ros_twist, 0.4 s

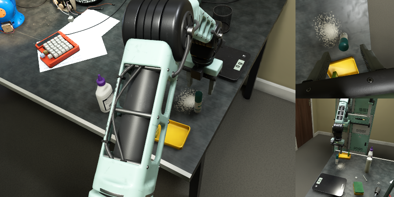R 804 -11 134, -1 0 -100, 0 -100 0, 64. Camera 194 -252 885, 50 38 -78, 52 -85 -8

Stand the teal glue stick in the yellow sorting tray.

twist: {linear: {x: 0.003, y: 0.005, z: 0.000}, angular: {x: 0.00, y: 0.00, z: 0.00}}
gripper: {position: 0.064}
